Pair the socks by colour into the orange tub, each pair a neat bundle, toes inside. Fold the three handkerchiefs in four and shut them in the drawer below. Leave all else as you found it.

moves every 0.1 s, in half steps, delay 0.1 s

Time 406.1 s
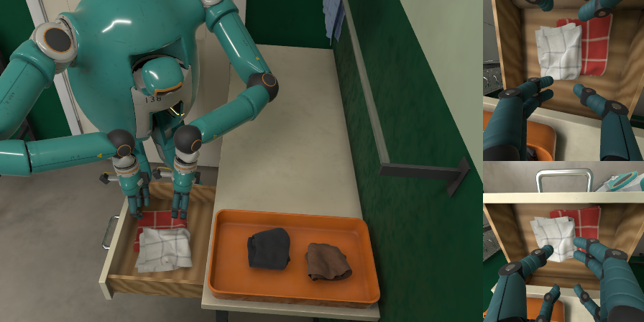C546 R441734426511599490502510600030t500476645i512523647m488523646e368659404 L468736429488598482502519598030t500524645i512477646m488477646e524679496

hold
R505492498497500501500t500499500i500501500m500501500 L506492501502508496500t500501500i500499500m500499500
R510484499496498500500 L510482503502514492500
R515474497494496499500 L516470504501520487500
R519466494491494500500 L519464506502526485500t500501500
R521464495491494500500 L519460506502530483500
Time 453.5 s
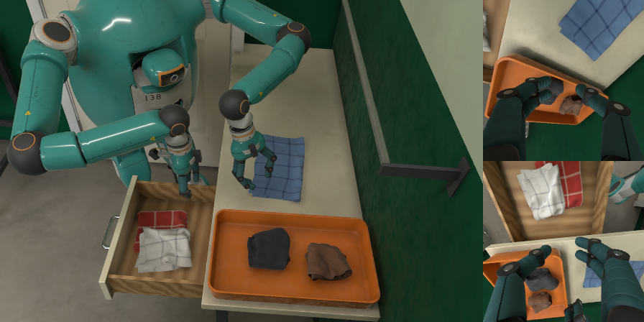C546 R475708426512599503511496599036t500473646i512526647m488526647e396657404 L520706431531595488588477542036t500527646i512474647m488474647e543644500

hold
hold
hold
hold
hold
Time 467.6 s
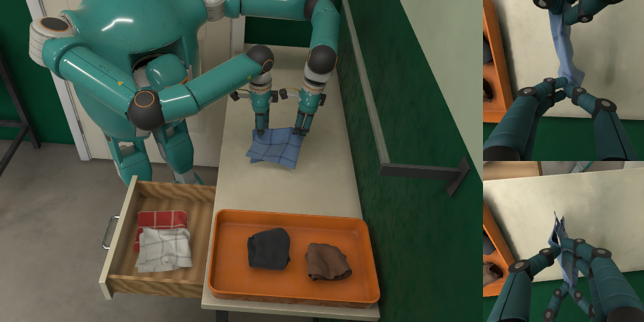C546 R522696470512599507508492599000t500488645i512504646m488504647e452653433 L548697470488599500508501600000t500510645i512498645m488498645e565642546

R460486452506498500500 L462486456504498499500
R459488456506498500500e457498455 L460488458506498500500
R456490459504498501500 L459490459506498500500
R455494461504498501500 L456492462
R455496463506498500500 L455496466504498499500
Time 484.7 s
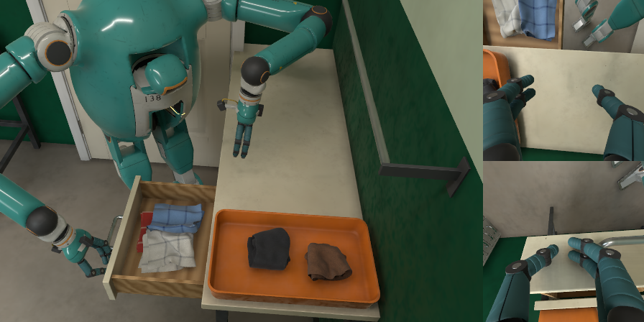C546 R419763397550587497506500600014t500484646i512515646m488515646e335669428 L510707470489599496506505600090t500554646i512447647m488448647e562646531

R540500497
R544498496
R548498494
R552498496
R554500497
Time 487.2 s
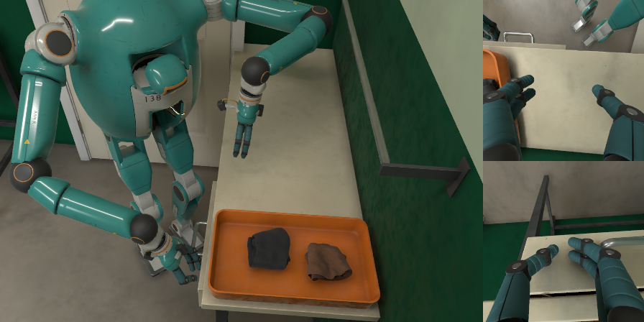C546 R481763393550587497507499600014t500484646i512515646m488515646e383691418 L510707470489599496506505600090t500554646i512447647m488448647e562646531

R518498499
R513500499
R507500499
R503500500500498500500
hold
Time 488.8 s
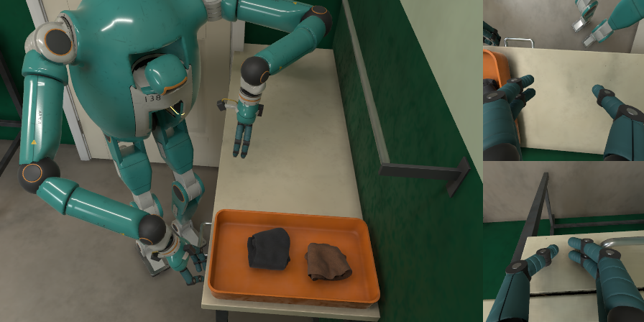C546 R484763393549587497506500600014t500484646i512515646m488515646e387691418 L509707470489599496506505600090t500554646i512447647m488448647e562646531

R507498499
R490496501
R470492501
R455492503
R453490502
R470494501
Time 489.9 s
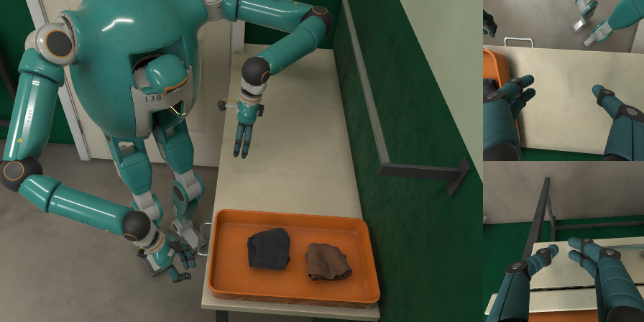C546 R475760394550587497506500600015t500484646i512515647m488515647e377689417 L510707470489599496506505600090t500554646i512447647m488447647e562646531

R475480500500500506500t500480500i500520500m500520500 Lt500519500i500483501m500480500
R467476504501500507500t500476500i500524500m500524500 Lt500514500i500483500m500487500
R469470503501500507500t500474500i500527500m500527500 Li500491499m500491499
R472470506501500507500t500477500i500528500m500528500 Lt500505499i500496499
R475468506501498507500t500473499i500526500m500523500 Lt500503500i500499500
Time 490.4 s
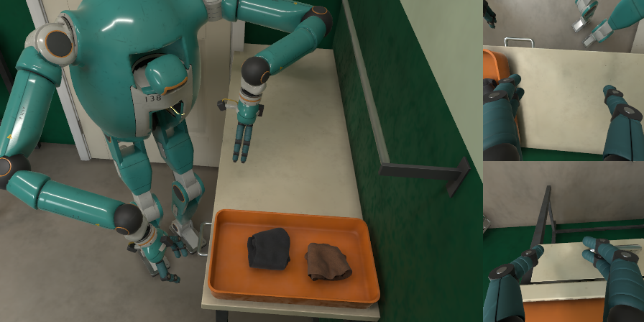C546 R466753395544590497506500600085t500449646i512551647m488551647e370683415 L510707470489599496506505600126t500574646i512427646m488427647e562646531

R477468506500500508500t500478500i500519500m500519500
R480466506500500508500t500484499
R480466506501500510500t500494499i500508499m500510499 Lt500499500
R482464504500500511500t500497499
R484462507500500511500
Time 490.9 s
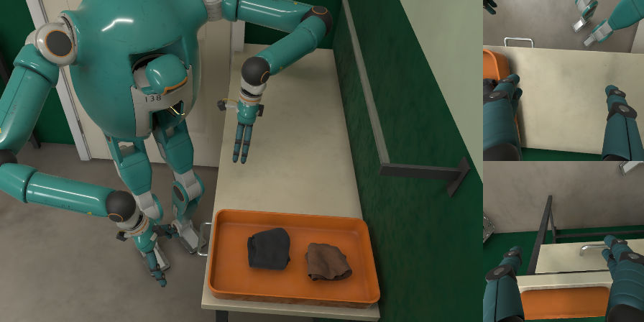C546 R460744396536593497506500600126t500426645i512573647m488573647e367677413 L510707470489599496506505600126t500575646i512426647m488426647e562646531

R484460507501498510500t500499500
R487460507501498510500
R490462504501500510500
R493468507501500510500
R496476504
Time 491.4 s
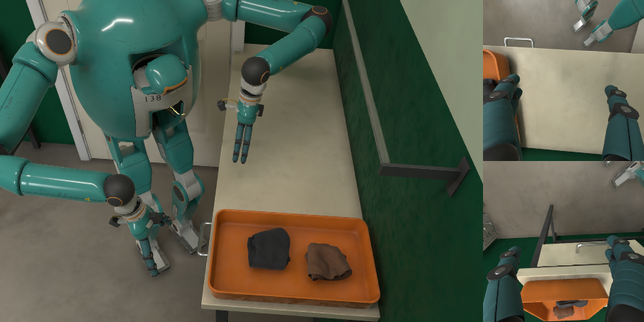C546 R457734398529596498506500600126t500425645i512574646m488574646e367670410 L510707470489599496506505600126t500575646i512426647m488426647e562646531

R497484503501500504500
R499490501
hold
hold
hold
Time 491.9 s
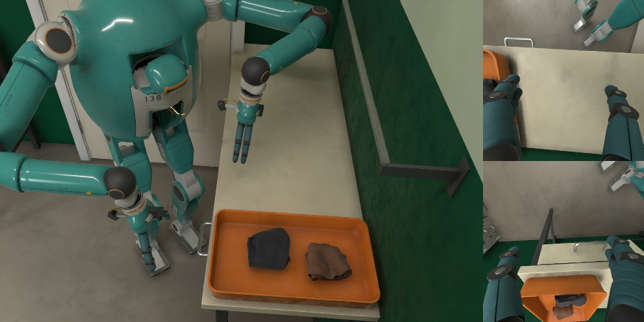C546 R456731399526597499506500600126t500425645i512574646m488574646e367669410 L510707470489599496506505600126t500575646i512426647m488426647e562646531

hold
hold
hold
hold
hold
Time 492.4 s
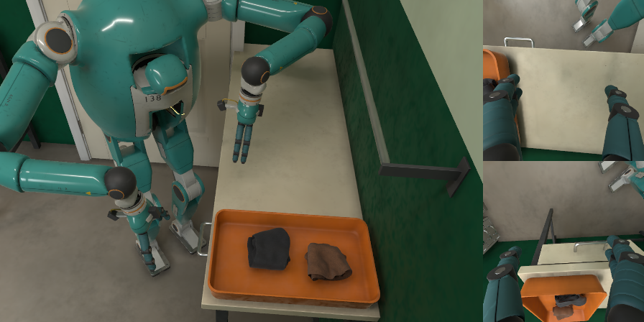C546 R456731399526597499506500600126t500425645i512574646m488574646e367669410 L510707470489599496506505600126t500575646i512426647m488426647e562646531

hold
hold
hold
hold
hold
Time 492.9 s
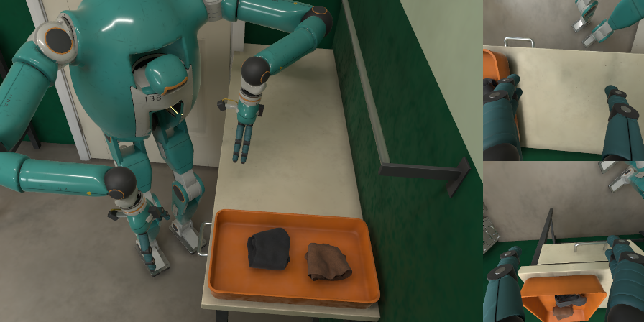C546 R456731399526597499506500600126t500425645i512574646m488574646e367669410 L510707470489599496506505600126t500575646i512426647m488426647e562646531

done
